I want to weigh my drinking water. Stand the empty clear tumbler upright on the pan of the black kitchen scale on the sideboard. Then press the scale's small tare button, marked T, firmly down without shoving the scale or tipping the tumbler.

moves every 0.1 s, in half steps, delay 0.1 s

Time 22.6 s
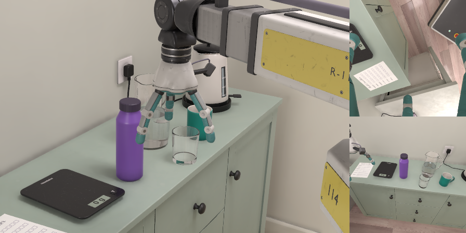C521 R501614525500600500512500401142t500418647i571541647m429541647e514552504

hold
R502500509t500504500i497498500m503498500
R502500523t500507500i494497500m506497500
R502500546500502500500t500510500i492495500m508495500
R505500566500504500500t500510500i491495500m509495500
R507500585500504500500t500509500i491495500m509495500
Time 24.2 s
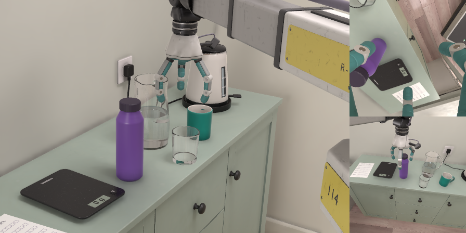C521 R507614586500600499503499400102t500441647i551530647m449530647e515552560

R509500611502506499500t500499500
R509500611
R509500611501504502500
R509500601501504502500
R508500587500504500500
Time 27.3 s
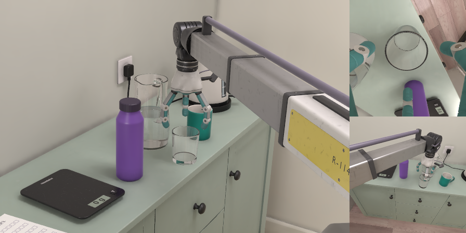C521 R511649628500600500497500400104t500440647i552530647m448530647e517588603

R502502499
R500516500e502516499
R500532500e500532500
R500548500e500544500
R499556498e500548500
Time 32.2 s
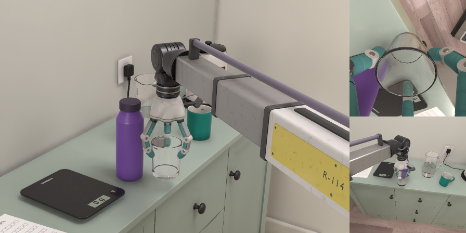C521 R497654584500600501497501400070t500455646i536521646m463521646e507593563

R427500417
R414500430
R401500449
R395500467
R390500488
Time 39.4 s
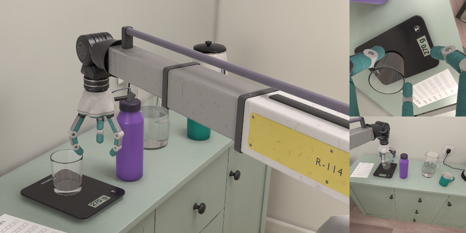C521 R458646571500600500500500400075t500454646i539523646m461522646e472584550

R533500497500498500500t500501500i499500500m501500500
R517500500
hold
Rm496502501
hold
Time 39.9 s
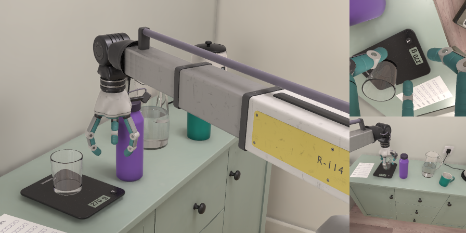C521 R465646570500600500502500400067t500457646i536521646m465521646e479584549

Rt500500501i501500500
Rt500506503i496498502m503498502
Rt500530503i490496506m509494506
Rt500552497i483494508m515491508
Rt500564483i480492506m519488506
hold
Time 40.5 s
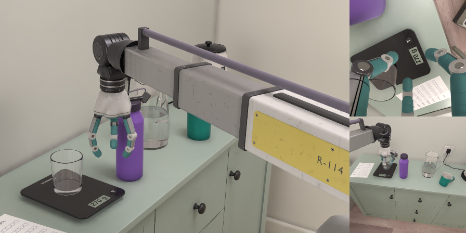C521 R465646570500600500502500400042t500485651i530519652m469518653e479584549

hold
Rt500507495i497499500m503498500
Rt500499501i497498497m502499497
Rt500490506i494495486m505498485
Rt500476513i497495467m506497467
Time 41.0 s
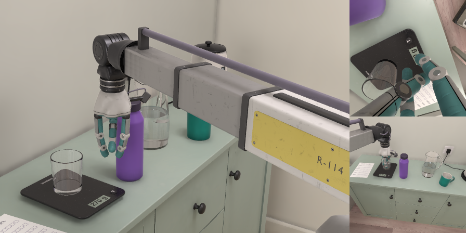C521 R465646570500600500502500400029t500529633i514513655m483509655e479584549

Rt500477511i505499459m498502459
Ri508503468m493505469
Rt500486507i503504481
Rt500491503i503503497m497503494
Ri502501498m498501498
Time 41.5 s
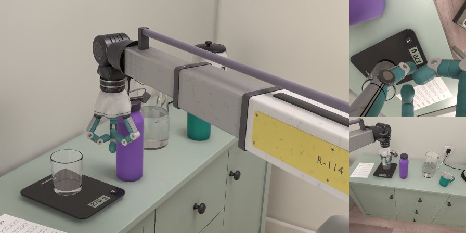C521 R465646570500600500502500400010t500505646i515509610m485509610e479584549

R500502500
R500508500t500499500e498508501
R500522500i500500499e498522501
R500540500e498536501
R500554500e498546501
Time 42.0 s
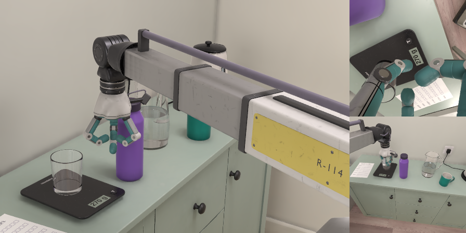C521 R465648570500600500502500400010t500500647i517510608m483510608e479586549

R500560500e498548501
R500562500e498548501
R500560500e498548501
R500560500e498548501
R500560500e498546501
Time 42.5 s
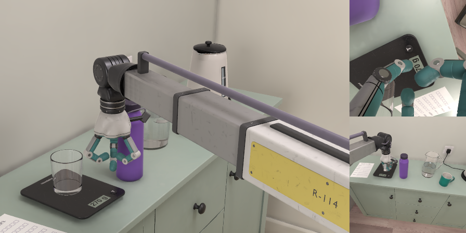C521 R465660570500600500502500400010t500500647i517510608m483510608e479599549

R500556500e498548501
R499544498e498544501
R499526498e498526501
hold
hold
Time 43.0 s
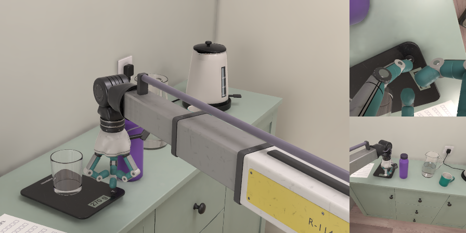C521 R465671570500600500502500400010t500500647i517510608m483510608e479610549

hold
hold
R500502500
R500504500
R500506500
R500506500
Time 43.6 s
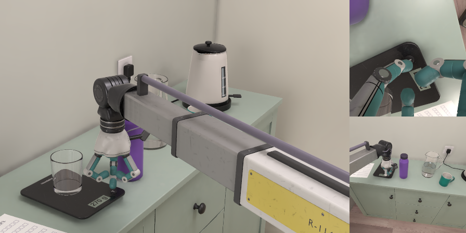C521 R465671570500600500502500400010t500500647i517510608m483510608e479610549

R500508500
R500510500
R500510500
R500510500
R500510500
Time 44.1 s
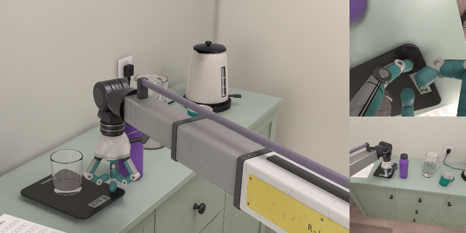C521 R465673570500600500502500400010t500500646i517510608m483510608e479612549

R500510500
R498500501e500498500
Rt500495504
Rt500494504
Rt500493504
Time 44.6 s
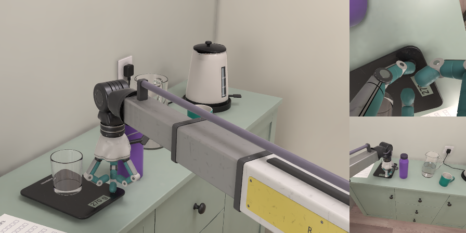C521 R465674571500600500502500400012t500504644i517510608m483510608e479613550

Rt500493504
R500500500t500492505
R500496500
R500486500t500491505e500486497
R498474501e500474497
R500462500e499462498
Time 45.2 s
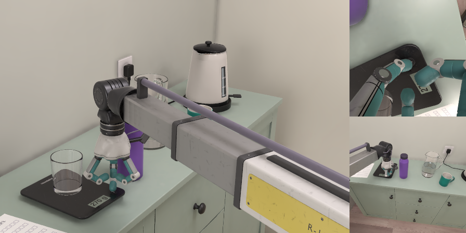C521 R465672570500600500502500400012t500497648i517510608m483510608e479612549

R500452500t500502499e502456499
R500444500t500505498e502452499
R500438500t500505497e502452499
R500438500e500452497
R500440500e502452499
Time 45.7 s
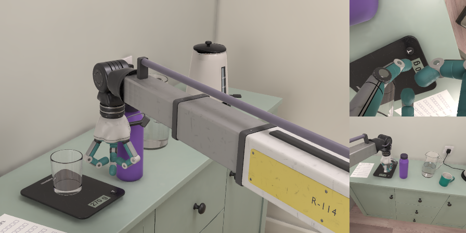C521 R465661570500600500502500400010t500499647i517510608m483510608e479600549

R500438500e502452499
R500438500e502452499
R500440500e502452499
R500440500e502452499
R500438500e500452497
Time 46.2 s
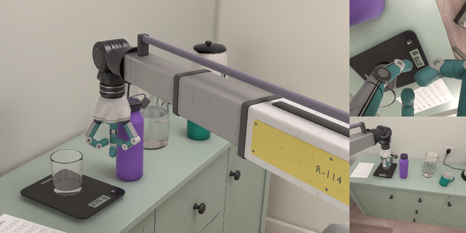C521 R465648571500600500502500400010t500500646i517510608m483510608e479588549

R500438500e500452497
R500440500e500452497
R500440500e500452497
R500440500e500452497
R500440500e500452497
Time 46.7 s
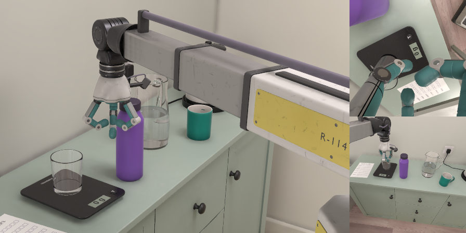C521 R465636571500600500502500400010t500500646i517510608m483510608e479575549

R500440500e500452497
R500440500e500452497
R500444500e500452497
R500452500e502452499
R500464500e500464497
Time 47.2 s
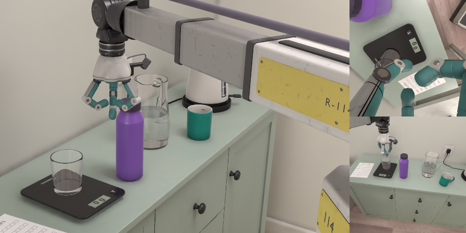C521 R465623571500600500502500400010t500500646i517510608m483510608e479563549

R502480499e500482497
hold
R500500500
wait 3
Rt500497502i500500503m500500503
Rt500479507i507504519m493504519
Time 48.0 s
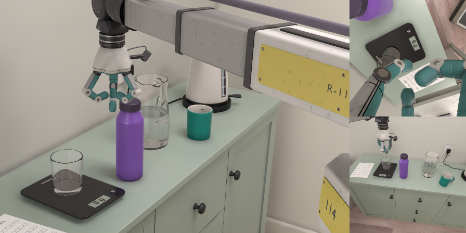C521 R465620571500600500502500400010t500500646i517510608m483510608e479558549

Rt500452508i526515536m474515536
Rt500433501i546527534m454527534
Rt500442494i543525519m457525519
hold
Rt500484494i514508498m486508498
